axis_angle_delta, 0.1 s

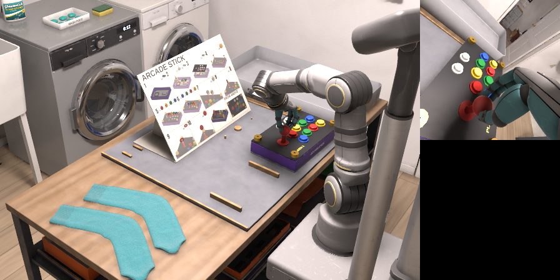R 377 -221 122, 0 0 -100, -29 -96 0, 22, tips 5 20 104, 18 54 105, 3 56 105. Base. Camera -305 1063 1023, 50 -66 -55, -79 -61 1

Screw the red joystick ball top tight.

position: 0.0 0.0 -0.2; rotation: 0.00 0.00 -1.00 13.0; gripper: 0.6; thumb: 1.3 2.3 -0.7; index: -0.1 -1.5 -0.6; middle: 0.1 -0.9 -0.3
